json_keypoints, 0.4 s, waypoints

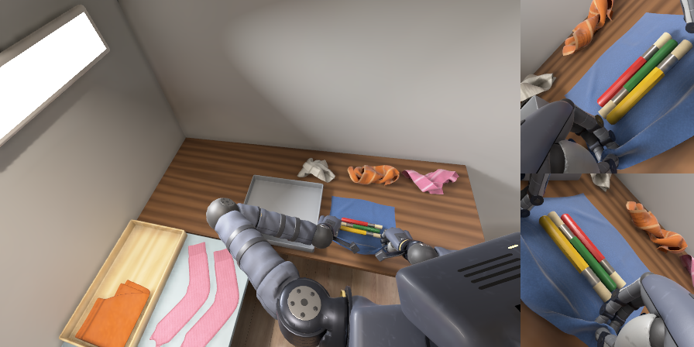R 400 -38 13, 0 1 -100, 97 23 1, 0, tips 16 44 121, 23 56 124, 5 54 122, -9 40 61, -21 40 55. L 416 157 13, 1 0 -100, -96 28 -1, 0, tips 16 -44 120, 23 -55 123, 6 -54 122, -10 -40 62, -21 -40 56. Base. Camera -27 213 972, 58 24 -78, 21 -97 -14
{"right": {"points": [399.5, -38.2, 133.2, 390.3, -39.9, 13.2, 409.8, -35.2, 13.3], "thumb": [16.2, 43.9, 121.0], "index": [22.7, 56.0, 123.8], "middle": [5.2, 53.9, 122.2], "ring": [-9.4, 40.1, 61.2], "little": [-20.8, 39.9, 55.3]}, "left": {"points": [414.8, 157.5, 132.7, 406.0, 160.0, 12.6, 425.1, 154.3, 12.7], "thumb": [15.9, -44.1, 120.3], "index": [23.0, -55.4, 123.4], "middle": [5.6, -54.4, 121.6], "ring": [-9.9, -40.4, 62.0], "little": [-21.2, -39.8, 56.2]}, "base": [0.0, 0.0, 0.000]}

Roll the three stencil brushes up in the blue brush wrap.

{"right": {"points": [402.2, -38.7, 128.0, 392.5, -41.0, 8.0, 412.0, -36.3, 8.0], "thumb": [18.2, 63.9, 111.0], "index": [21.4, 44.4, 119.7], "middle": [5.3, 44.6, 118.3], "ring": [-10.4, 41.0, 56.8], "little": [-21.1, 40.7, 52.3]}, "left": {"points": [417.8, 157.0, 127.6, 408.8, 159.9, 7.6, 428.0, 154.2, 7.6], "thumb": [18.8, -63.2, 111.5], "index": [21.0, -43.3, 119.5], "middle": [5.4, -46.3, 118.6], "ring": [-9.9, -41.4, 58.0], "little": [-21.0, -40.4, 53.3]}, "base": [0.0, 0.0, -0.001]}
